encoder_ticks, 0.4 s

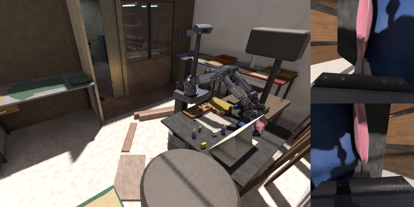R joints -16 71 -21 57 -14 21 -71, 760 -116 880, 60 0 -80, 80 1 60, 2. L joints -23 75 -26 53 -10 24 -65, 759 58 880, 60 0 -80, -80 -1 -60, 2. Torso joints 545. Base. Camera 989 -1538 1759, -64 58 -51, 67 74 0
1863,2850,1811,2696,1889,2286,1241,2,1781,2905,1748,2650,1936,2319,1308,2,545,0,0,2048

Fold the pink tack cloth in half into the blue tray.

1839,2818,1796,2839,1884,2229,1265,1,1744,2874,1739,2796,1936,2263,1332,0,545,0,0,2048
